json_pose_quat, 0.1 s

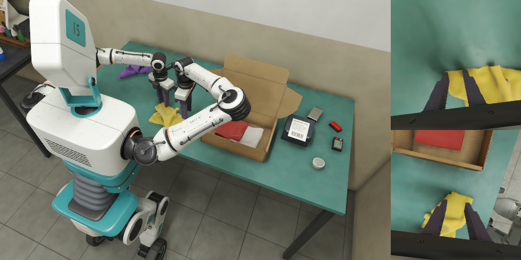R 391 -209 118, 0 0 -100, -100 -7 0, 40. L 489 -31 18, 0 0 -100, -28 -96 0, 32. Base. Camera -360 -579 1018, 58 25 -77, 40 -91 1
{"right": {"position": [0.391, -0.209, 0.118], "rotation": [0.000, -0.732, 0.682, -0.002], "gripper": 0.040}, "left": {"position": [0.489, -0.031, 0.018], "rotation": [0.001, 0.990, -0.142, -0.001], "gripper": 0.032}, "base": [0.000, 0.000, 0.000]}

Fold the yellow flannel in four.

{"left": {"position": [0.489, -0.031, 0.013], "rotation": [0.001, 0.990, -0.141, -0.001]}}
